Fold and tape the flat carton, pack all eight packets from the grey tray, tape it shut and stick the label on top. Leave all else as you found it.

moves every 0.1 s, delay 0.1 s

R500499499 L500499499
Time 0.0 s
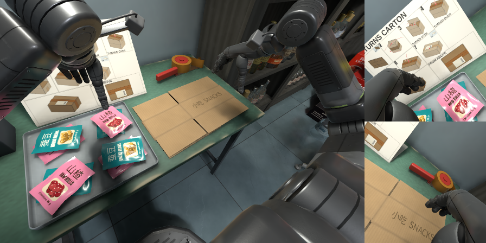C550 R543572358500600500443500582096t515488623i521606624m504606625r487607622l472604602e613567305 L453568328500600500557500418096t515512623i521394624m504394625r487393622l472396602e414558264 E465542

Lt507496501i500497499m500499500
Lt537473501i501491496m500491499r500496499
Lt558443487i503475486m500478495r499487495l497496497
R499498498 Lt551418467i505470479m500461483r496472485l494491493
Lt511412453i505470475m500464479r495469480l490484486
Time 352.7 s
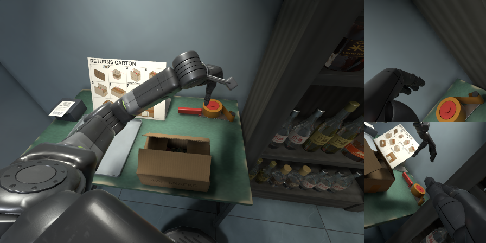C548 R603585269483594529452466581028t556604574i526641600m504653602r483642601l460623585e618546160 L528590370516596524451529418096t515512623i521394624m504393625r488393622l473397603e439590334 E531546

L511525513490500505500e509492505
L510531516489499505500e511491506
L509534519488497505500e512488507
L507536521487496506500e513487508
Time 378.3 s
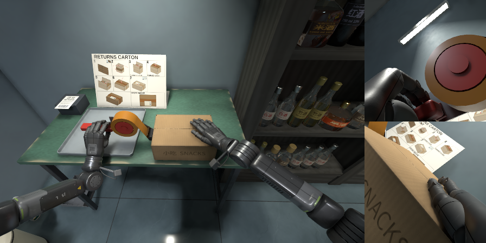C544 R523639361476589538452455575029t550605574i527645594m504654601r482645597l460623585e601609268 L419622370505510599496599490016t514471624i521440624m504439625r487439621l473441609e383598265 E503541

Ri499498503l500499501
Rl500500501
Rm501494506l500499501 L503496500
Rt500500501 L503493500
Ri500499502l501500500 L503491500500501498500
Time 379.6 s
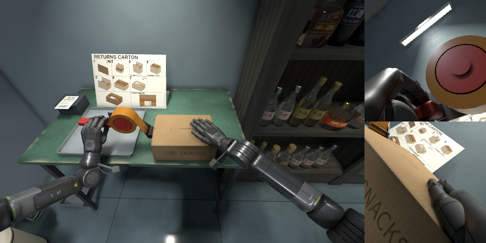C544 R523639361475589538452455575029t550605574i527644596m504654602r482645597l460624584e601609268 L419615370506509599498600491016t513471624i520441625m504439625r487438621l473439609e381595264 E503541

Ri500497503m501494506r500496503 L502495501
Ri500496504 Lt511456477i500512495l500505499
L502498500500500498500
Ri500498501r501495505
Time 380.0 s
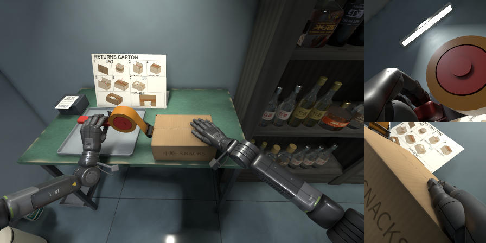C544 R523639361475589538452454575028t550605574i527644597m504653602r482644597l460623585e601609268 L420614370507509599498600491016t513471624i521441624m504439625r487438621l474439609e380594264 E503541

Ri500498502r501496504
L502498500
Ri500497503r500496505 L502497500
Ri500498502 L502496500t512456477m500508497
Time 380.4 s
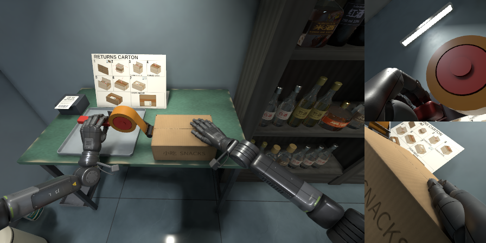C544 R523639361475589538452454575028t550605574i527644596m504653602r483644597l460623585e601609268 L420614370507509599499600491016t513471624i521441624m504439625r487438621l474438609e380594264 E503541

L502496500
Ri500497503r500496504
Rt501500500i500497504r500497504 L503497500
hold
hold
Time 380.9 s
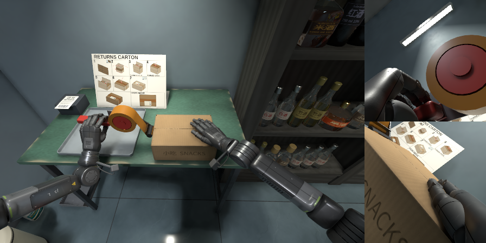C544 R523639361475589538452454575028t550605574i527643596m504653602r482645598l460623585e601609268 L420613370507509599499600491016t514471624i521441624m504439625r487438621l474438609e380594264 E503541

Ri500497503
Rr500497503 Lt513455477l499506498
Rr500498502
L502497500
Rr500497503
L503496501
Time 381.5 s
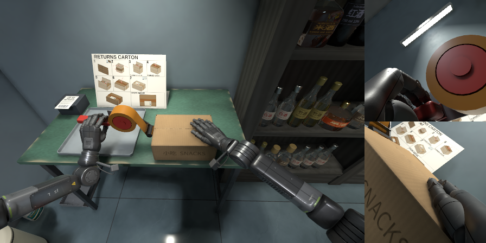C544 R523639361475589538452454575028t551605574i527643596m504653602r482645597l460623585e601609268 L419613370507509599498600491016t514471625i521441624m504439625r487438621l473439609e380594264 E503541

Ri500497504
L503496500
L502496500
hold
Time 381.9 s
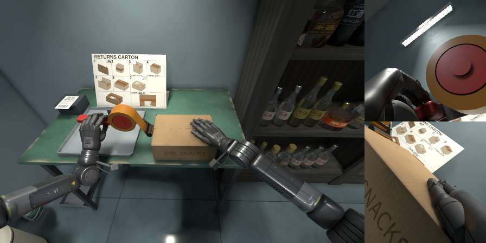C544 R523639361475589538452454575028t551605574i527644597m504653602r482645597l460623585e601609268 L420612370507509599498600491016t515471625i521440624m504439625r487438621l473439608e379593264 E503541

Ri500497503 Lt510457477i499516494m500509496r501504499
Lt507459478i498519493m500511496
Rr501497503
Rt500499501
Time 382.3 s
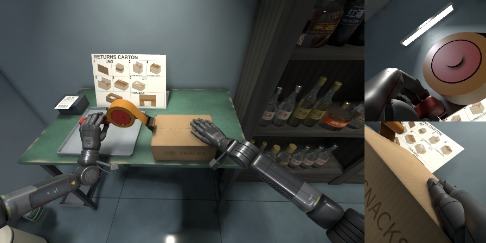C544 R522639361475589538452454575028t551605574i527644597m504653602r482645597l460623585e601609268 L420612370507509599499600491015t519468624i522437625m504438626r488440621l473442608e379593264 E503541

Rm501495506 L501498500501500500500
Rr500497504 L501497500503500505500t506460478r500504499l501502500
Rt500500501 L501496500505500510500
L501496500506500512500
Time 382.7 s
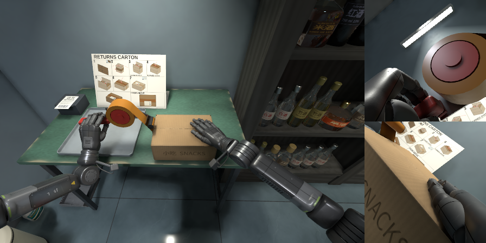C544 R522639361475589538452455575028t550605574i527644597m504654602r483645597l460623585e601609268 L420611370507507599496600493015t519468624i520437625m504439626r488440621l473443608e379593264 E503541

Rm501496505 L501496500506501512500t505460478i500520492m500511495l501503499
Rt500499501r501497503 L502495501506501512500
Rt499500500 L502493501505500513500t504460478l502502499
Rt501499501i501497504m501495505 L504491501504500514500
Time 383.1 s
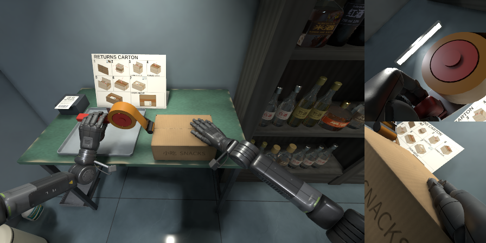C544 R522639360476589538452454575028t551605574i526644597m504654602r482645598l460623585e601609268 L420610370507500600478598501015t519468624i520437625m503439626r487440621l473443608e379593265 E503541

Rt501499501 L505489500503500515500
L507488500502500515500
Rm501496504 L509486500501500515500t503459479i500519493l501501500
Ri500496504m501495505 L510486500500500514500
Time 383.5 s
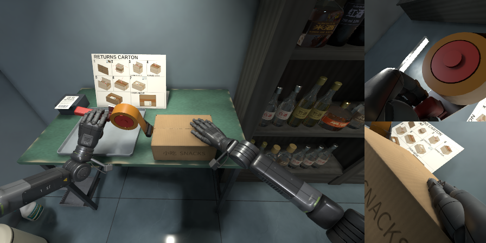C544 R522639361475589538452454575029t551605575i527644597m504653602r483645597l460623585e601609268 L421606370507497600457590506015t518469624i520438625m503439626r487440621l474443608e377589265 E503541

L511486500500500513500
L511487500500500512500
Ri500497503 L512486500500500512500
Rt501500500 L512485500500500511500
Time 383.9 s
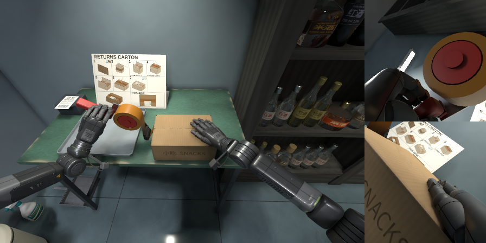C544 R523639361475589538452454575028t551605575i527643597m504653602r483645598l460623585e601609268 L425601370507498600440580506016t517469624i522438625m503439626r487440621l474442608e374584264 E503541

Rt501500500 L514486500500501511500
Rt500499500r500498503 L514486500501501511500t503459478m501511495r501505498
Rt500499500 L516486500501500510500
Rr500497503 L516487500500500510500
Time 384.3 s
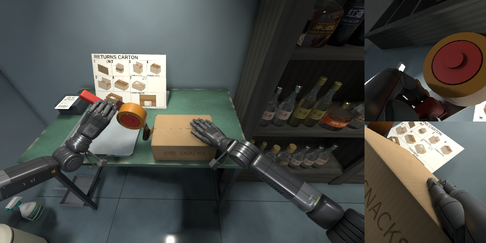C544 R523639361475589538452454575028t550605574i527644597m505653602r482645597l460623585e601609268 L431595370508499600426567507016t517469624i522438625m503439626r488440621l474442608e372579263 E503541

Rt503499501r500496504 L518489500500500508500
L520491500500500506500t502459479
Rt503499501r500497503 L524494500500500504500
Rt500500501 L525495500
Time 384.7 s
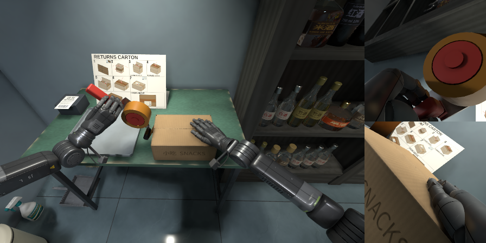C544 R523639361475589538452455575029t551605574i527643597m505653602r482645598l460623585e601609268 L437592370508499600419558506016t517469624i522438625m504439626r488440621l474441608e372578263 E503541

L526496500500501501500
L527497500500501501500
L528497500t503458478i498516494r500505498
Rt499500500 L529497500499500500500
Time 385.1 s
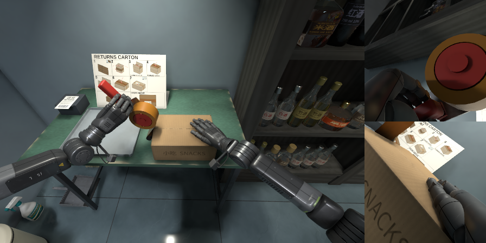C544 R523639361475589538452455575028t552605574i527644597m504653602r482645597l460623585e601609268 L447591370508499600417555507016t515471625i522440625m504439625r488438621l474439609e374581266 E503541

L528497500499500500500i499512496m501510496l502505498e509509510
L528498499t509456478i500510496m501509496
Rt498500501 L526499499499501500500t511455478i500508497r501507498l501507498
L517501499499501499500t514454477i499506497l500506498
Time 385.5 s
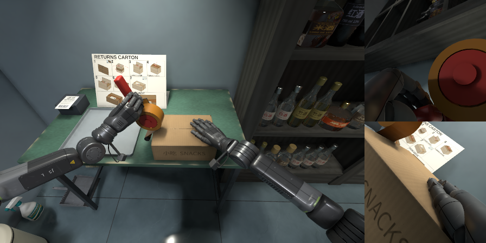C544 R523639361476589538452455575028t551606574i527643597m504653602r482645597l460623585e601609268 L458589370507499600415553507016t507473624i521445624m504439625r487435622l475432609e379586271 E503541

L509503500i499505498
Lt517454477r500509497l499507499
Lt518454477i500505498l498507499
Lt519454477
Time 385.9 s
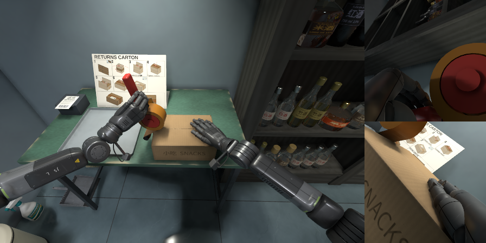C544 R523639361476589538452455575028t550606574i526644597m504653602r482645597l460623585e601609268 L461589370507499600415552507016t506473624i520444623m504439625r488433622l475430609e380587272 E503541

Rt499500500 Ll497507499
Ri501497504 Lt520454476l497508499
Lt521454476
Rr501497503
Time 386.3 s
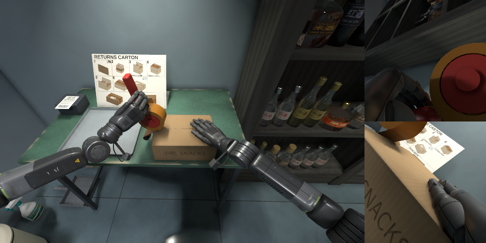C544 R523639361476589538452455575028t549606574i527644597m504653602r482645597l460623585e601609268 L461589370507499600415552507016t507473624i521444623m504438625r487433622l474429609e380587272 E503541

Rm502495506 Lt522453476r500509497l497508499
Ri501496504 L503504500l496508499
Rr501497504 L499504500t522453475
L494503500t522453475l496508499
Ri500497503m501495505 L487502500t522453475r500508497l496508499
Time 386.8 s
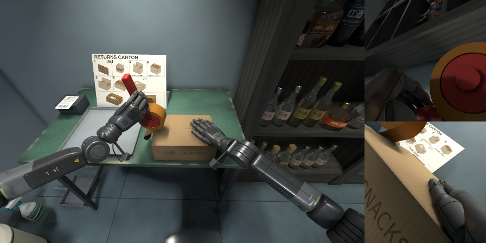C544 R523639361476589538452455575028t549606574i527643597m505654602r482645597l460623585e601609268 L460588370507499600414551507016t508473624i521444624m504439625r487433621l474430609e379586272 E503541

Rt500500501 L483500500
L480498501499501496500l496507500
L478496501500501495500i499509497r500506498l495507500
Rt499500501r501497503 L477495500500500493500t516456476i499511496m500511496
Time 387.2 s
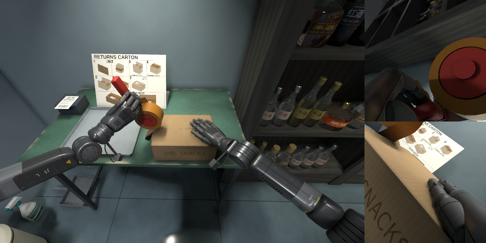C544 R523639360476589538452454575028t550606574i527644597m504654602r482645597l460623585e601609268 L452589370508500600415552507017t515471624i521440625m505438626r487435620l473435609e375581267 E503541

Rt500499501 L476494500500500492500i499513495m500511495l497507499
Rt501499501 L475495501500500491500i499514494l498507499
Ri501496504 L475495501500500491500
Rt502499501 L480497500499500491500t509459478i499518493m500512495l500506499
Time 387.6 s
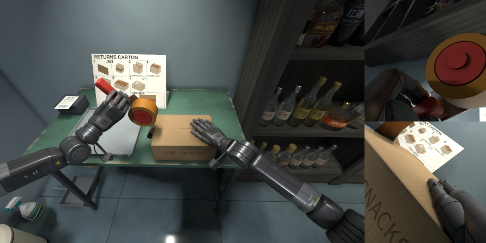C544 R523639361476589538452455575028t551605574i527644597m504653602r483645597l460623585e601609268 L441587370508499600419559507016t520469624i521438625m505438625r487438620l471440608e372578264 E503541

L486497500500500493500
L494498500
Ri500496504 Lt506460478r501502500l501502500
hold
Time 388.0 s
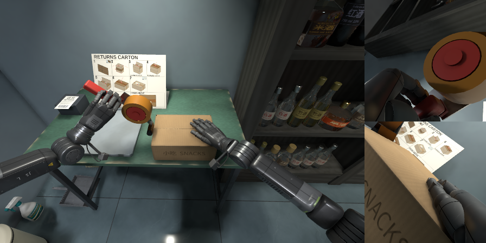C544 R523639361475589538452454575028t552605574i527643597m504653602r483645597l460623585e601609268 L436587370508499600423564507015t521468624i521438625m504439625r487439619l471443608e372577263 E503541

Rr500497503 Lt505460479l502502499
hold
Rt501499500 L498500501499499497500t504460479i499519493r500502500l502503499
L494501501497498495500
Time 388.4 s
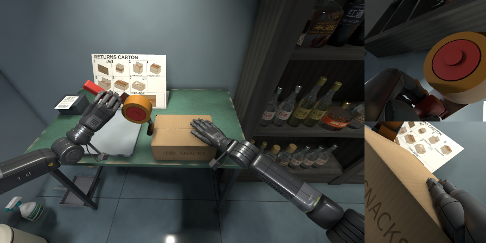C544 R523639361475589538452454575028t552605574i527643597m504653602r482645597l460623585e601609268 L436587370508499600424564507015t521468624i521438625m504439625r488439620l473442608e371577263 E503541

Ri500496505r500497504 L489504500495498493500
Rt500500501 L485506500494497492500t503460480r500503499l503504499
L483509500495497490500
Rt499500500 L483511500496497488500t502461480
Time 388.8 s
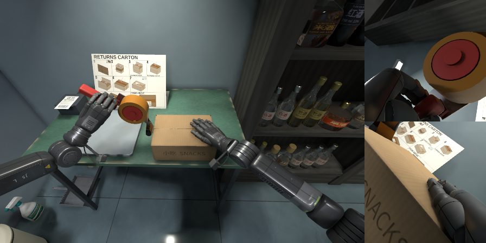C544 R522639361475589538452454575028t551605574i527643597m505653602r483645598l460623585e601609268 L431590370504505600430571500015t521468624i521437625m504439625r487440620l473443608e371577261 E503541

Rt501499500r500498503 L485515500497498487500
L486517501498499486500t501461479l503502499
Rt501500500r500499502 L487519501499499485500
Rr500498503 L486520500499499485500
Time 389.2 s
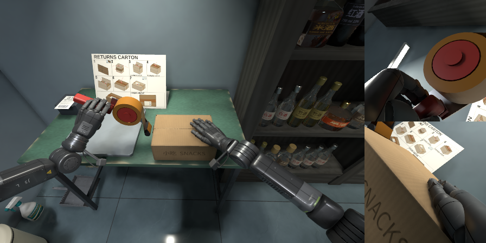C544 R523639361475589538452454575028t550605574i527643597m505653602r482645598l460623585e601609268 L423597370504508600446584496015t520468624i521437625m504439625r487440620l474442608e372580261 E503541

Rt499500500r500498502 L487521500499500484500t500460480l502502499
Rr500497503 L487520500500500484500
Rt499500501r500499501 L489520500500500485500
Rt500500501 L489520500500499485500
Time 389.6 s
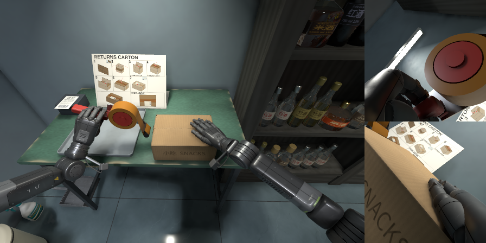C544 R523639361475589538452454575027t549606574i527643597m505653602r482645598l460623585e601609268 L418605370505507600462592495016t518469624i521438625m504439625r487439620l474441608e374585262 E503541

Rr500498501 L491520501499499486500t502459479i499517494l503502499
Rm501495506r501497502 L495520501499499486500
Rt500499501 L497520501500499487500
Rt501499501r501497503 L499521500500500488500t502459478l501502499
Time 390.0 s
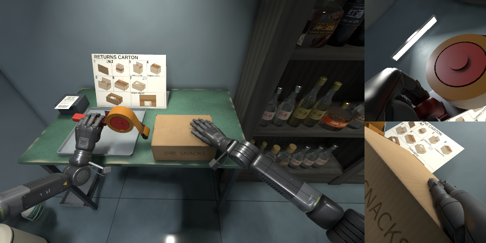C544 R523639361475589538452454575028t550606574i526643597m504654602r482645597l460623585e601609268 L415614370506507600480598494016t517470625i521439625m504439625r487439620l475440609e378592263 E503541

Rm501495505 L499517500500500489500e510512506
Rt503498501 L500513500499500491500
Rr500497504 L501507501
Rm501495505
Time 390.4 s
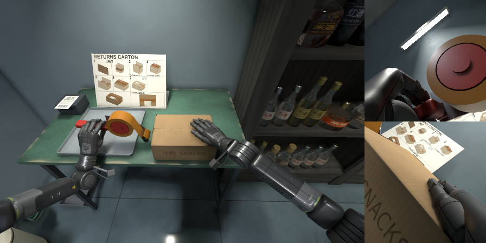C544 R522639360475589538452454575028t550605574i527643597m504653602r483644597l460623585e601609268 L414621370507506600493600494016t515470624i521440625m504439625r487438621l475438608e382597265 E503541

Rt501499501 L501499500
Rt501500500r500498503 Li499514494r501504499l501503499
hold
Rt501500500i499496504r500498502 L502498500500500498500
L505498500501500497500
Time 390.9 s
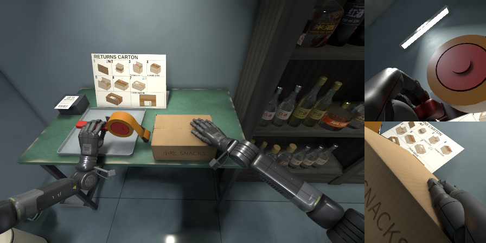C544 R523639361475589538452454575028t550605574i527643597m505653602r483645598l460623585e601609268 L414621370507506600493600494016t515470624i520440625m504439625r487437621l474438608e382597265 E503541

Rr499498502 L508497500501500497500
L509497500501500497500
L508496500501500497500l500503499
Ri500497504
